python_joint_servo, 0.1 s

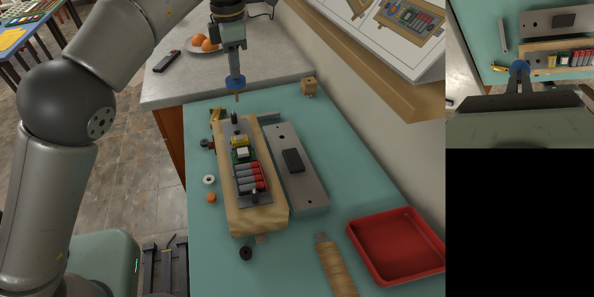R joints -19 34 40 57 -21 96 52, 484 372 215, 0 0 -100, 0 -100 0, 7. Torso joints 408. Camera 423 -174 524, 0 70 -71, 98 -13 -13
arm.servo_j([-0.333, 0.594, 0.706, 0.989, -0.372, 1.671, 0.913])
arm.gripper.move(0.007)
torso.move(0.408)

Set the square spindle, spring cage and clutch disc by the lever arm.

arm.servo_j([-0.432, 0.703, 0.673, 0.900, -0.415, 1.648, 0.957])
arm.gripper.move(0.000)
